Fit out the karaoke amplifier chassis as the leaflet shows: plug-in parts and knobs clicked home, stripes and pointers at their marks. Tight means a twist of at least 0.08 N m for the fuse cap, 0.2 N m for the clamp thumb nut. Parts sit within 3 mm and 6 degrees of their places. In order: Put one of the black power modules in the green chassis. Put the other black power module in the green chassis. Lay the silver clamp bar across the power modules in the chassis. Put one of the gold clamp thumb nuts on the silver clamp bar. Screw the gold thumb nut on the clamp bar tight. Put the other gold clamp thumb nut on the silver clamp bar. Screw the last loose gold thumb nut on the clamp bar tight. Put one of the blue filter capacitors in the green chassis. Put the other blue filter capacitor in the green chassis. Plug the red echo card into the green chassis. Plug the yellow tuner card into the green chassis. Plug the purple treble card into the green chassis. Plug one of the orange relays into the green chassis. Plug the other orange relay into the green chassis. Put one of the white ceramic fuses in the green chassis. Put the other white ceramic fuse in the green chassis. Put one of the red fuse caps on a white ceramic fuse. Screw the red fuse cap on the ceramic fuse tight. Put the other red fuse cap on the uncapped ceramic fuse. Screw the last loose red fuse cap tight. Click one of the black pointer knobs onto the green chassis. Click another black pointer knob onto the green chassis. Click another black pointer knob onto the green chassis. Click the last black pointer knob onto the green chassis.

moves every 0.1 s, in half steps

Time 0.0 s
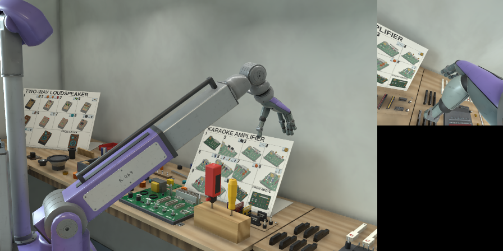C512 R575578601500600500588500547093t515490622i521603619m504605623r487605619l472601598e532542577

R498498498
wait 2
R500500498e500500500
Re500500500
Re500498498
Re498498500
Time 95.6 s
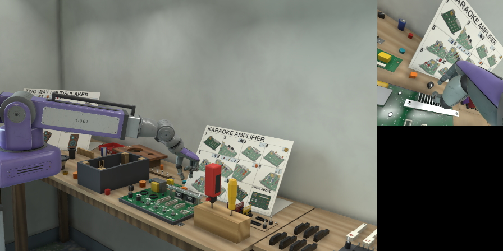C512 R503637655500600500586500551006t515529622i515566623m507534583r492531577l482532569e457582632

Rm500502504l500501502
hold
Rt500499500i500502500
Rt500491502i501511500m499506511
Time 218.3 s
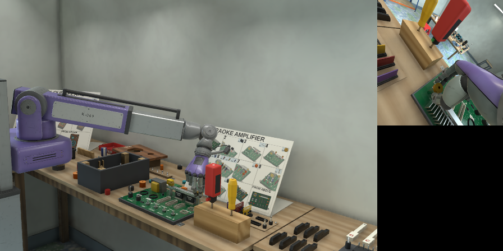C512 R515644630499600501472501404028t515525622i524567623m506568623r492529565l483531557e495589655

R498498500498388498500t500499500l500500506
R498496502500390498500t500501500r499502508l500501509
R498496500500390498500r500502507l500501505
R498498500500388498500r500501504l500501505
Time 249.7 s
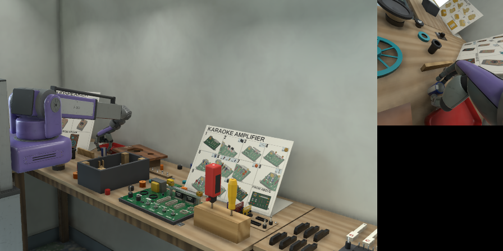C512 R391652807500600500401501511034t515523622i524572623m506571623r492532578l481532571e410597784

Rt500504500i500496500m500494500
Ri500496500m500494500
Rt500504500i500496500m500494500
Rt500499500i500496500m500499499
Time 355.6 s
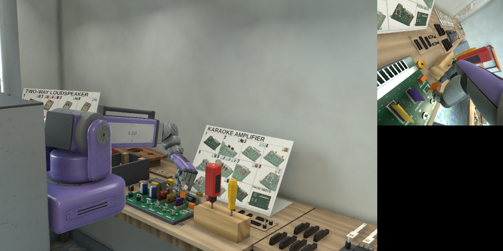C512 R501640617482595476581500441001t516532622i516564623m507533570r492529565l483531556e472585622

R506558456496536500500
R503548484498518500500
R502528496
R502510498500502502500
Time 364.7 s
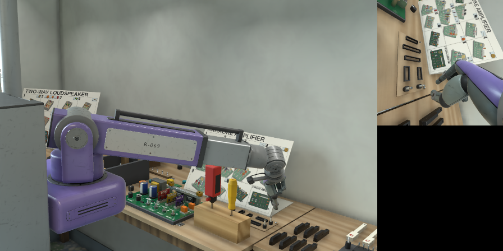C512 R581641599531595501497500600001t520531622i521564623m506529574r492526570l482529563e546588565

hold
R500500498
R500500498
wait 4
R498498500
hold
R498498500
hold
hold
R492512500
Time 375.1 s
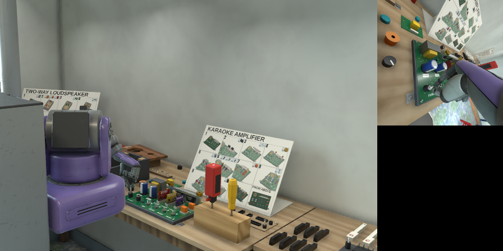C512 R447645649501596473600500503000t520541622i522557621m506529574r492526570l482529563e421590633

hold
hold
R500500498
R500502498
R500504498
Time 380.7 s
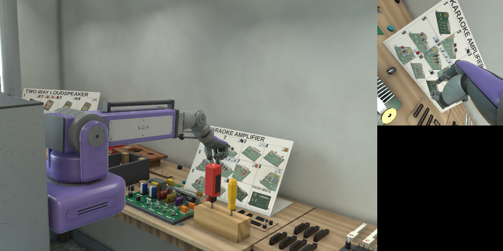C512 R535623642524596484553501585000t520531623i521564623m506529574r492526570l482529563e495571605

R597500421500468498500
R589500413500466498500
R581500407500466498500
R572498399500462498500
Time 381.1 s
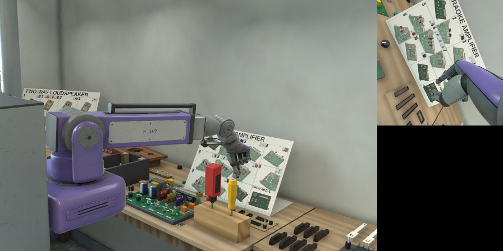C512 R551623627527596490535500594000t520531623i521564623m506529574r492526570l482529563e513572589

R562500392500458498500
R552506390500454498500
R546518390500450498500
R550536400498448498500
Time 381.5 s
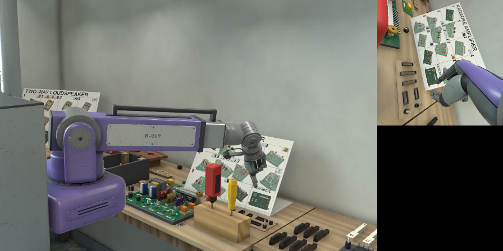C512 R565624604530595501501499600000t520531623i521564623m506529574r492526570l482529563e529574567

R557558426498452500500
R554570454498460500500
R535570479498474500500
R512554492498486500500
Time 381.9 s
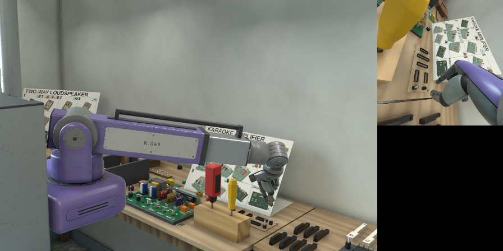C512 R574637593530595509473499596000t520531623i521564623m506529574r492526570l482529563e546584557

R500530498
R498512498
R498504500500500500500
hold
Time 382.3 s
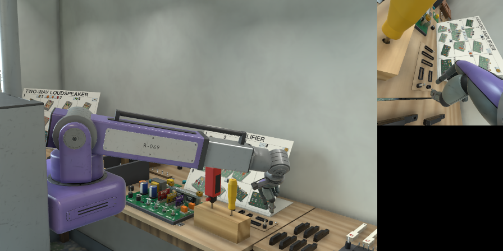C512 R575642593529595509471500596000t520531623i521564623m506529574r492526570l482529563e547588557

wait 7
R498498500
hold
hold
hold
R490514498
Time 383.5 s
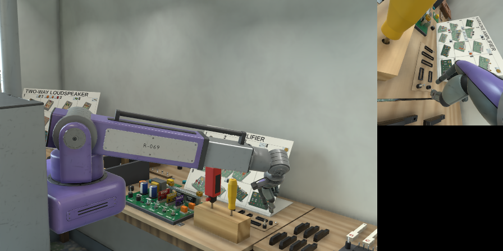C512 R574642593529595509471500596000t520531623i521564623m506529574r492526570l482529563e547588558

R482526495
R482530497
R488526498
R494528500
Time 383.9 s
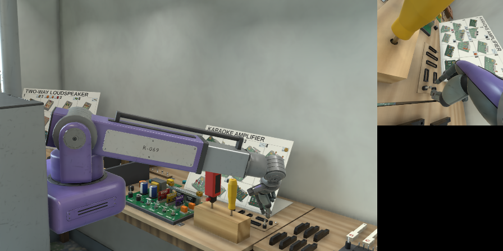C512 R572647592529595509471500596000t520531623i521564623m506529574r492526570l482529563e544593557

R498530498
R500526500
R500518498
hold
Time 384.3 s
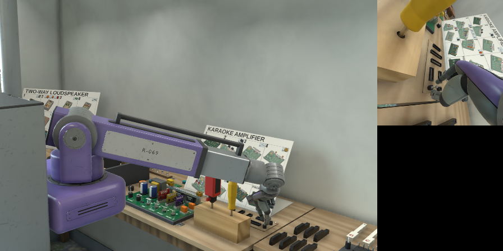C512 R571652592529595509471500596000t520531623i521564623m506529574r492526570l482529563e544597557

hold
R498498500
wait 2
Rt500510499i500493499
hold
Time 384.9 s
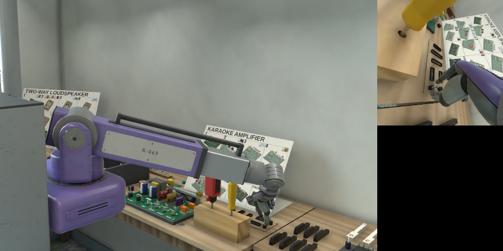C512 R571653592529595509471500596000t520532623i521564623m506529574r492526570l482529563e544597557

Ri500493498
Ri500495499
Rt500502499i500493498
Rt500504499i500493498
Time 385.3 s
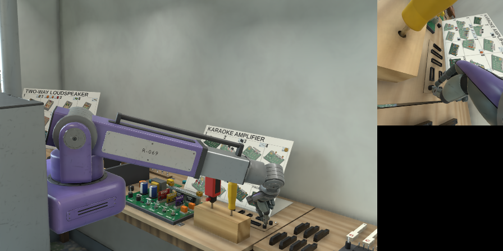C512 R571653592529595509471500596000t520539622i521557621m506529574r492526570l482529563e544597557

Rt500506498i500493498
Rt501508497
Rt502508497
Rt502509496
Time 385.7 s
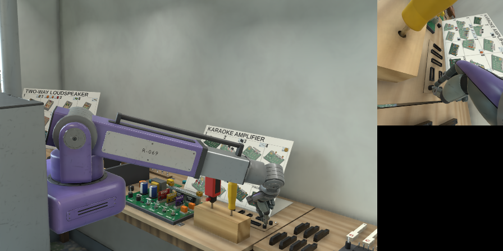C512 R571653592529595509471500596000t520540622i522555621m506529574r492526570l482529563e544597557

hold
Rt499497501
Rt499498501
Ri500502501
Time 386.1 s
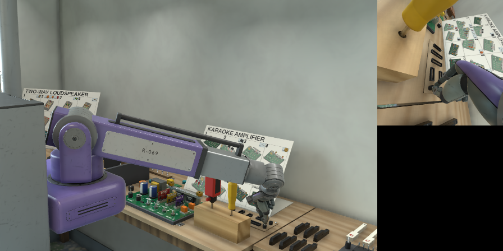C512 R571653592529595509471500596000t521541621i522553620m506529574r492526570l482529563e544597557

hold
Ri500503501
Ri500503501
Ri499503501
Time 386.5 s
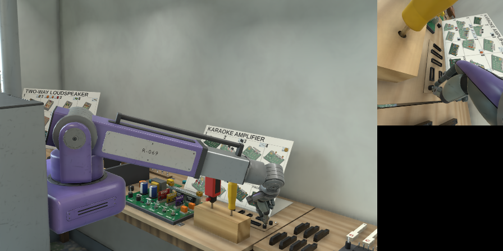C512 R571653592529595509471500596000t520541622i522556621m506529574r492526570l482529563e544597557

hold
Ri500499500
hold
Ri501498499
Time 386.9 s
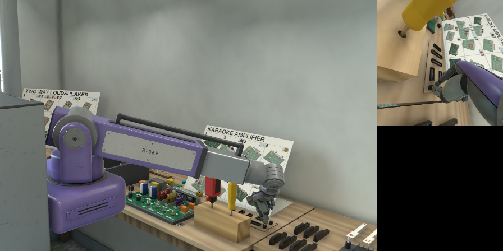C512 R571653592529595509471500596000t520541622i521557622m506529574r492526570l482529563e544597557

hold
Ri499497499
Rt499501500i499493498
Rt499501499
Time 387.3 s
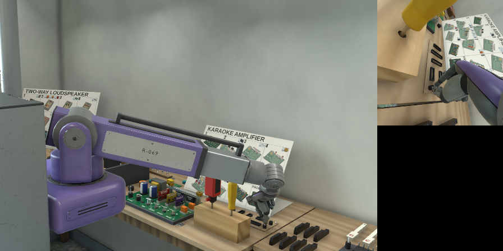C512 R571653592529595509471500596000t520541622i521555621m506529574r492526570l482529563e544597557

Rt500502499i499493497
Rt501502499
R500494500i500495498
R502484500t500502500
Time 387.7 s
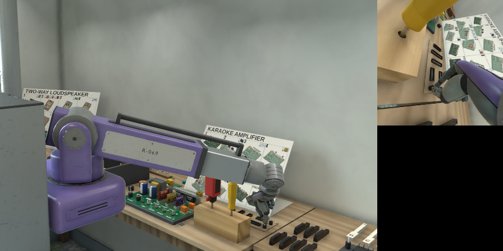C512 R571653592529595509471500596000t520540622i521552620m506529574r492526570l482529563e544597557

R500480498t500501500
R500486498
hold
hold
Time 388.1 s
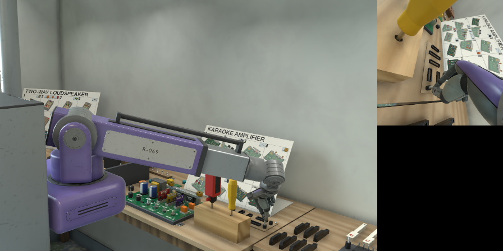C512 R571650592529595509471500596000t520539623i521550619m506529574r492526570l482529563e544595557

Rt499497500
Rt500493500i499507502
Rt500493499
Ri500507502
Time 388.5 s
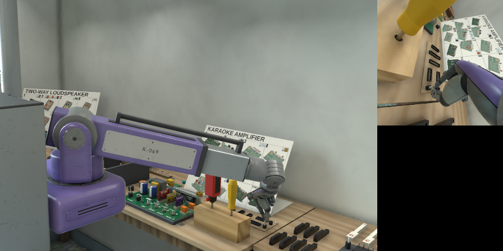C512 R571650592529595509471500596000t520532622i520555621m506529574r492526570l482529563e544595557

Ri500507502
Rt500499500
Ri500506501
hold
hold
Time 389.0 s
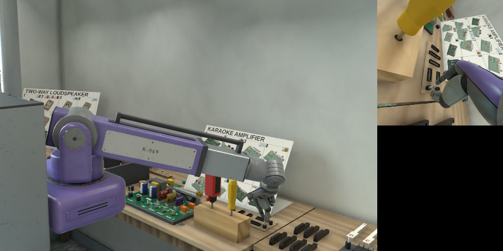C512 R571650592529595509471500596001t520530622i521563623m506529574r492526570l482529563e544595557

Ri500502500
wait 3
R500504502
R502510504
R502512502
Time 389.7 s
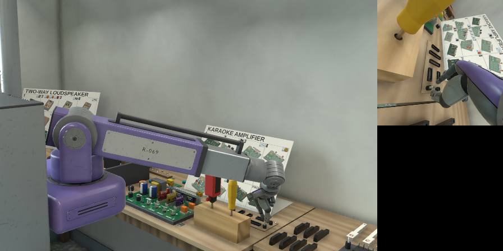C512 R572651593529595509471500596001t520530622i521565623m506529574r492526570l482529563e545596558

R500510500
R498506500
R500504500
hold
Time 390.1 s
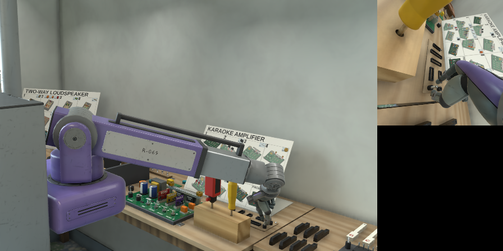C512 R572653593529595509471500596001t520530622i521565623m506529574r492526570l482529563e545597558

hold
hold
Rt500507500i501493498
hold
Rt500508500i500493498
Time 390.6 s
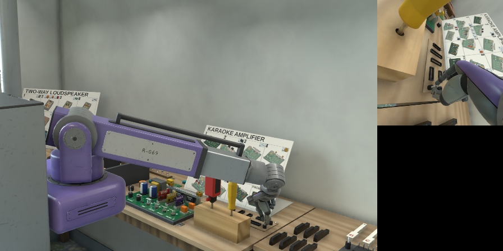C512 R572653593529595509471500596000t520536622i522558621m506529574r492526570l482529563e545597558

Rt500506500i499493498
hold
Rt501506499i500493498
Rt501509497
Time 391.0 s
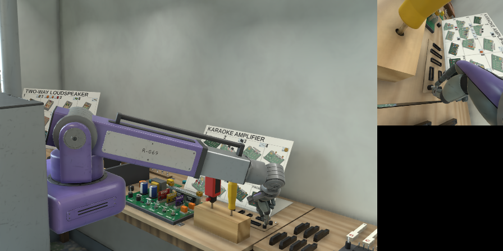C512 R572653593529595509471500596000t520538623i521555621m506529574r492526570l482529563e545597558

Rt501510497
Rt502510496
Rt502510496
hold
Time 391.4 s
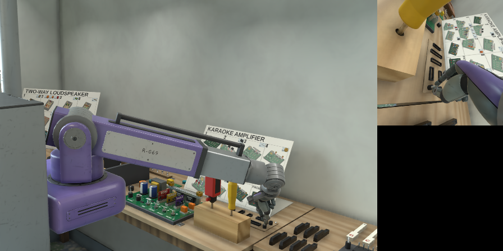C512 R572653593529595509471500596000t520540622i522557621m506529574r492526570l482529563e545597558

hold
R498498500
R498494500
R498484500
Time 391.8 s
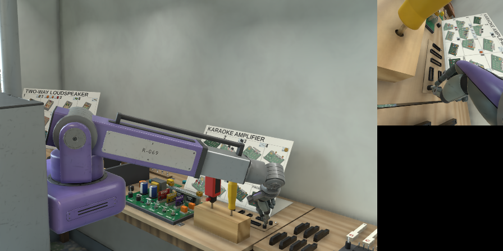C512 R572653593529595509471500596000t520540622i522557621m506529574r492526570l482529563e545597558

R498472500
R496454504500492500500
R492438512500484500500
R477426533500476500500
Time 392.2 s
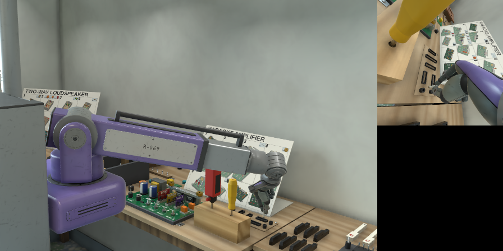C512 R571642595529595511464500593000t520540622i522557621m506529574r492526570l482529563e545590559

R460428559500470500500
R447440578500466500500
R441456588500466500500
R435470590500466500500
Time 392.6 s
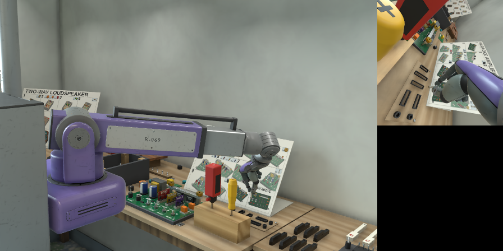C512 R560631611526595517444501583000t520540622i522557621m506529574r492526570l482529563e542580571

R431478590500466500500
R427484589500466500500
R423488587502466500500
R417494579502464502500
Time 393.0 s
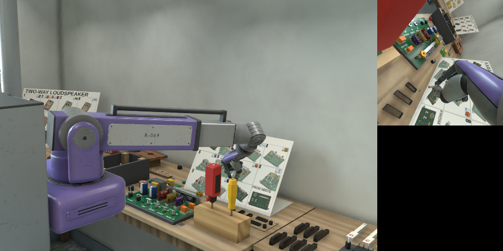C512 R545628629522595522426502567000t520540622i522557621m506529574r492526570l482529563e536577588

R411496575502464502500
R404498567500462502500
R398500558500462500500
R394500546500462500500
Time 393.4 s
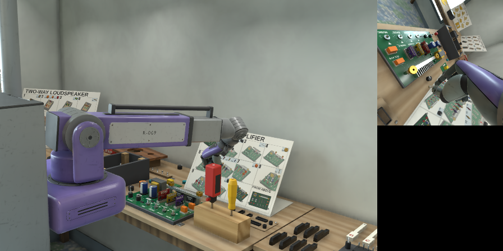C512 R528628641516595526412502548000t520540622i522557621m506529574r492526570l482529563e525576603

R391500536502462502500
R385500526502462502500
R383500516500462502500
R382498506500462502500
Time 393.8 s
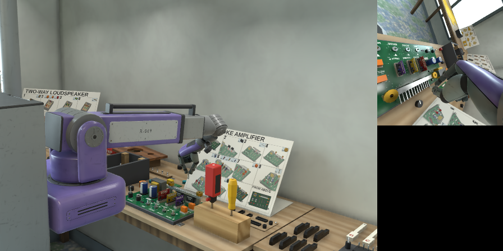C512 R502628648508595530402502521000t520540622i522557621m506529574r492526570l482529563e510576612

R384500498500464502500
R384500490500466502500
R384502486500466500500
R385508482500466502500
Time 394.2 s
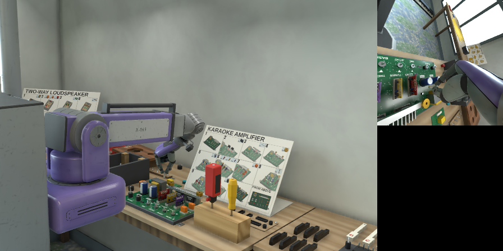C512 R481628647502595531400502500000t520540622i522557621m506529574r492526570l482529563e492576616

R387516480500466502500
R395530480500468502500
R407546483500468502500
R440556486500476502500
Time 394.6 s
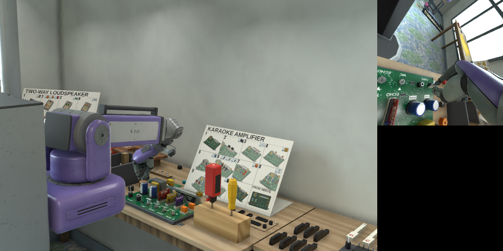C512 R458636644494595530403502474000t520540622i522557621m506529574r492526570l482529563e476581617

R474554489500486502500
R494536494
R500516496
R500504498
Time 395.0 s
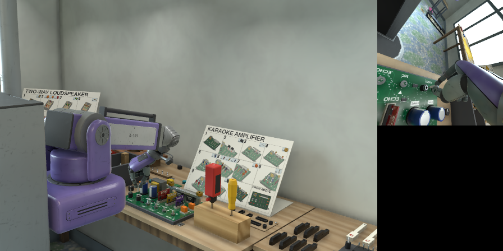C512 R456642643492595530404501471000t520540622i522557621m506529574r492526570l482529563e473587618

R500502498
hold
hold
R502498498
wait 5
R502498496
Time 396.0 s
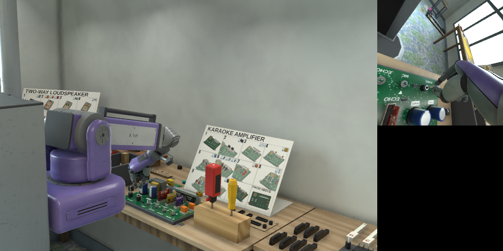C512 R456643643492595530404501471000t520540622i522557621m506529574r492526570l482529563e473587618

hold
hold
hold
R502502498504500502500
R506504496508500504500
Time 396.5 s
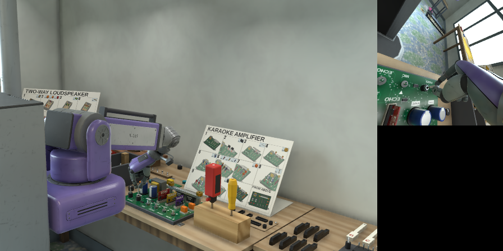C512 R456643643492595530404501471000t520540622i522557621m506529574r492526570l482529563e474588617

R506506494508500506500
R506504494508500506500
R502504498
R500504500
